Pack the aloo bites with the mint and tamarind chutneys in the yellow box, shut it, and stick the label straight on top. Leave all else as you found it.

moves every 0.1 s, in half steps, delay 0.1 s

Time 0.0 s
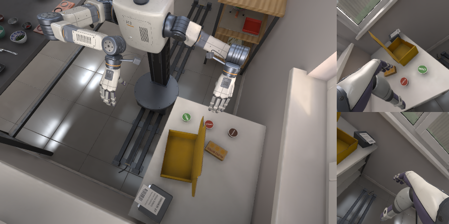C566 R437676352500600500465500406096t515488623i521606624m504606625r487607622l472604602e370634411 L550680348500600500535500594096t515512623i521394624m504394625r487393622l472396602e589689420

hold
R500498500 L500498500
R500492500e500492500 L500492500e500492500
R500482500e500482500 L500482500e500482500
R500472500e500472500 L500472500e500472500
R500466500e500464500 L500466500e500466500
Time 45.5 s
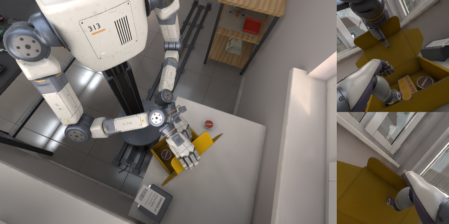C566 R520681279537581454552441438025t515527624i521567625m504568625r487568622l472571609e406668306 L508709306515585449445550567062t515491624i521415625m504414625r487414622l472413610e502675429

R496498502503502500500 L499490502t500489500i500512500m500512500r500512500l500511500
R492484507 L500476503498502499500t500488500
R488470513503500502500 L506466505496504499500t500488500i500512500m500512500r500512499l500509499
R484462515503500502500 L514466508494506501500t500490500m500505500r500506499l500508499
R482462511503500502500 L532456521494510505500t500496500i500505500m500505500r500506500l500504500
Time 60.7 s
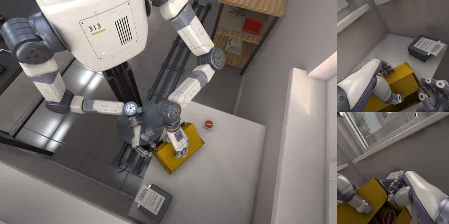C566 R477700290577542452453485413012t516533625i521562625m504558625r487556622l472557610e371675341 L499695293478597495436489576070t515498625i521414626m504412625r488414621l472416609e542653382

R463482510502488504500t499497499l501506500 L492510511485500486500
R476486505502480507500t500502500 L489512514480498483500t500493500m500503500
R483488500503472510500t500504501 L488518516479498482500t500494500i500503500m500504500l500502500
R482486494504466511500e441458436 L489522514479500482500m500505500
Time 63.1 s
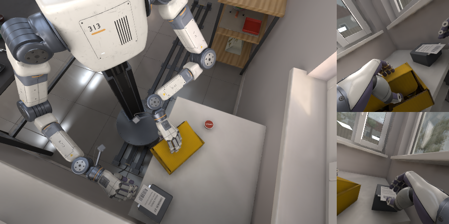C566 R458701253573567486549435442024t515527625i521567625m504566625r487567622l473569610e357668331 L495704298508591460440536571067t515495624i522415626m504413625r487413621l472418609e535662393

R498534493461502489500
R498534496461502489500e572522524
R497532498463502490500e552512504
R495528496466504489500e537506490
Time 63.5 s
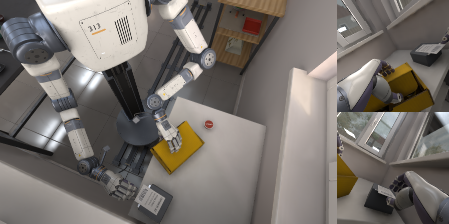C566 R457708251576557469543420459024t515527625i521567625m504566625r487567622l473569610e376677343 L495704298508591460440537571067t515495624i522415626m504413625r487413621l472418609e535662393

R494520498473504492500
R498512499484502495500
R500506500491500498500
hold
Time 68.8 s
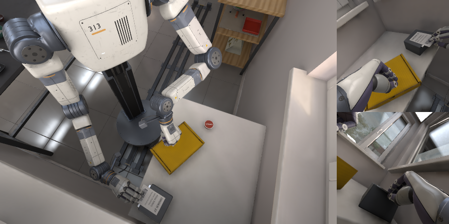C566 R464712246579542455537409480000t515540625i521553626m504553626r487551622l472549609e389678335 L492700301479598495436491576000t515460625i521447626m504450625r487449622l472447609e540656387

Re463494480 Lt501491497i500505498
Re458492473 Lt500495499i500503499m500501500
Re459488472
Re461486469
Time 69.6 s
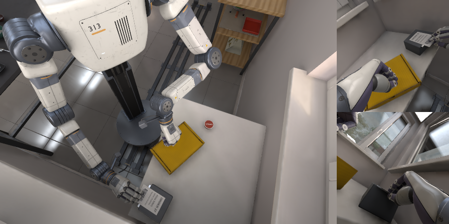C566 R464712246579542455537409480000t515540625i521553626m504553626r487551622l472549609e375674325 L492700301479598495436491576000t515458624i521448626m504450625r487450622l472447609e540656387

Re475480464
Re477480463
Re480480463
Re483478460
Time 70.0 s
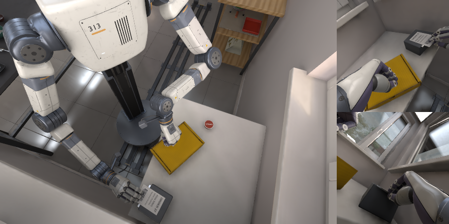C566 R464712246579542455537409480000t515540625i521553626m504553626r487551622l472549609e370670318 L492700301479598494436491576000t515458624i521448626m504450625r487450622l472447609e540656387

Re485476459
Re488476459
Re491476458
Re495476459
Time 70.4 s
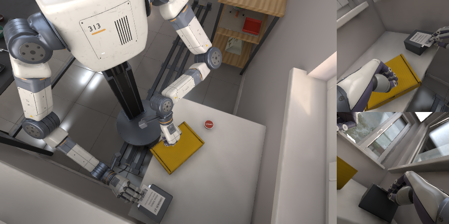C566 R464712246579542455537409480000t515540625i521553626m504553626r487551622l472549609e367665310 L492700301479598495436491576000t515458624i521448626m504450625r487450622l472447609e540656387

Re497476460
Re500474460
Re504474458
Re505474459
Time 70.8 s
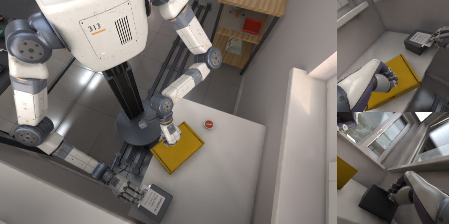C566 R464712246579542455537409480000t515540625i521553626m504553626r487551622l472549609e367660301 L492700301479598495436491576000t515458624i521448626m504450625r487450622l472447609e540656387

R500496500 L503500500500502500500
R500482500 L510500500500506497500
R500464500 L520498503498514496500
R498450499 L531498506498524493500
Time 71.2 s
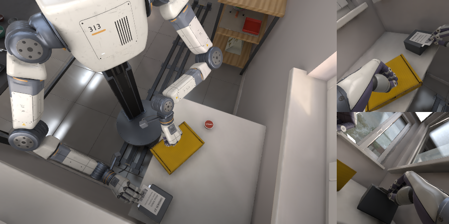C566 R465711246579542456537409480000t515540625i521552626m504552626r488551622l472549609e366656296 L493700301480598495437491577000t515458624i521448626m504450625r487450622l472447609e541656387

R497444500t502508497m500497499r499500500 L540498507498530493500
R499442502e468470489 L545498506498534493500
R502450501500502497500 L550498507498536493500
R503464502498504496500 L550500507496534492500
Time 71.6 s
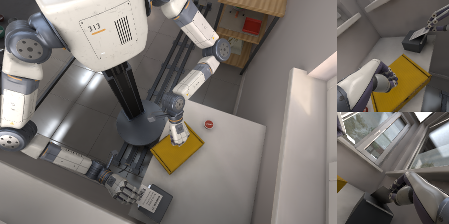C566 R464700246579542456537409479000t515541624i521553626m504552626r487548621l472549609e359651295 L501699302484599497454495588000t515458624i521448626m504450625r487450622l472447609e549650392

R510476513493508492500 L548500506496534492500
R523478530490514487500 L547498507499536492500
R539478554489518484500 L550498507499536492500
R554478578491520488500 L550498507496536492500e534452521
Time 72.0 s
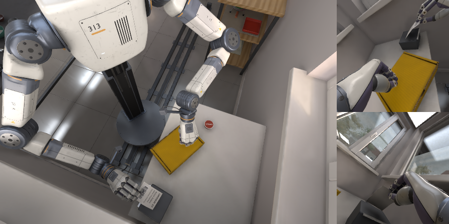C566 R468693250578535448529406482000t515541624i521553626m504552626r487549621l472549609e358653297 L512699304490599499481499598000t515458624i521448626m504450625r487450622l472447609e556642398

R563480589493520492500e534556555 L548498509496536492500
R567484595496516495500e541554558 L550498507496536492500
R567490595500514497500e545550561 L548500506498534493500
R564496595503512502500e547546565 L545498506498532493500
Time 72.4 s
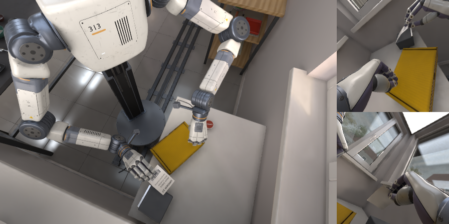C566 R479689265573529437522404482000t515541624i521553626m504552626r487549621l472549609e365664309 L522699305495600498504502600000t515458624i521448626m504450625r487450622l472447609e563632402

R564500598505510504500 L536498505498526493500
R563500597506510505500 L525498504498518496500
R561504595510510507500 L513500502500510497500t500497498i500503499
R558506593510510510500e554528578 L506500502
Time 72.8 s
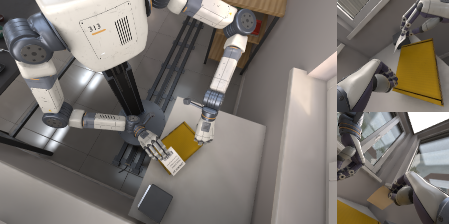C566 R494689288565533432523406476000t515541624i521553626m504552626r487549621l472549609e375673324 L530699306499600496524504597000t515458624i521448626m504450625r487450622l472447609e566625403

R549506579510508510500e547518557 L500500500500502500500
R535504553508506509500e535510536 Lt501496499
R518504529506504505500e518504519
Re507502508
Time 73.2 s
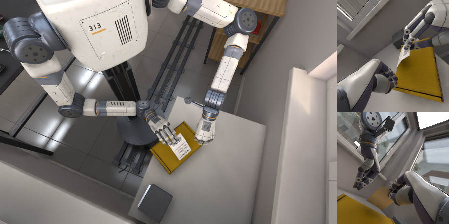C566 R503690302559542431527409468000t515541624i521553626m504552626r487549621l472549609e385678336 L530699306499600496525504597000t515458624i521448626m504450625r487450622l472447609e567624403

hold
hold
hold
R500502500498498503500 L492502494
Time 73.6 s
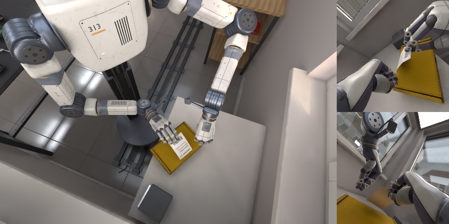C566 R503690303559542431527409468000t515541624i521553626m504552626r487549621l472549609e386678337 L530699306499600497525504597000t515458624i521448626m504450625r487450622l472447609e567624403

R499506502495496506500 L481504486
R498514503492494507500 L468508473
R495524504494496505500 L459510465
R492530507498498503500 L454510461
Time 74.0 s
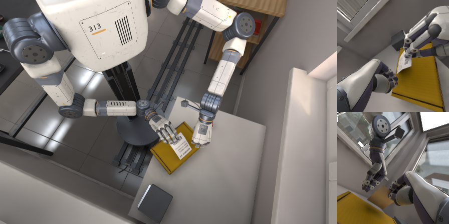C566 R503692303559542431532409472000t515541624i521553626m504552626r487549621l472549609e385678336 L525700302499600497525504597000t515458624i521448626m504450625r487450622l472447609e565626399

R490530510 L453510463
R490530513 L456512465
R489532512 L461514469
R490530510 L471518476
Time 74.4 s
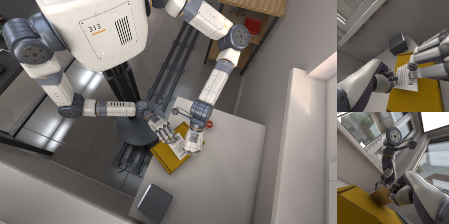C566 R501698305559542431533410472000t515541624i521553626m504552626r487549621l472549609e385678337 L517702295499600497525503597000t515458624i521448626m504450625r487450622l472447609e561632390

R494528508 L482520487
R495524506 L492522494
R496520505 L497522498e493506492
Rt501507498i499494497r501499500 L498522499
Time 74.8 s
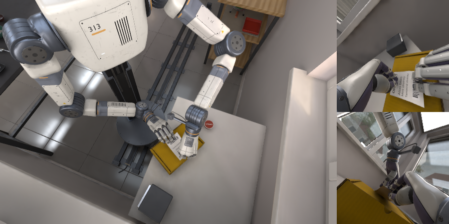C566 R500704307559542431533410472000t515541624i521553626m504552626r487549621l472549609e385678337 L513706291499600497525503597000t515458624i521448626m504450625r487450622l472447609e558636386

R500504500 L500518500
L500512500
Lt501492497i499505498m500501499
hold
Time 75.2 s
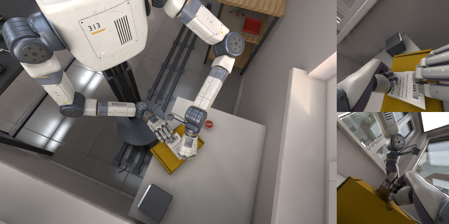C566 R499705307559542431533410472000t515541624i521552625m504552626r488548621l472549609e386678337 L512708291499600496525504597000t515458624i521448626m504451625r487450622l472447609e557636386

hold
R500500500 L502510501
Rt501505499i500496499
R501498498t500502500i500499500m500499500 L502512501
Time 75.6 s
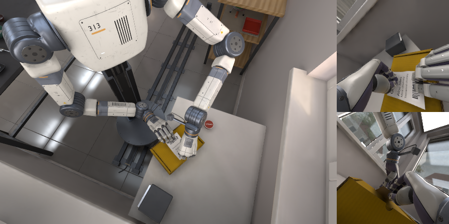C566 R499705307559542431533410472000t515541624i521552625m504552626r488548621l472549609e386678337 L512708291499600496525504597000t515458624i521448625m504451625r487450622l472447609e557636386

R501496498t500499500i500501500m500501500r500501500l500501500
R501496498t500497500i500503500m500503500r500504500l500504500
R501496498t500495499i500506500m500506499r500506500l499505500
R501496498t500486499i500513500m500511499r500513500l499518501
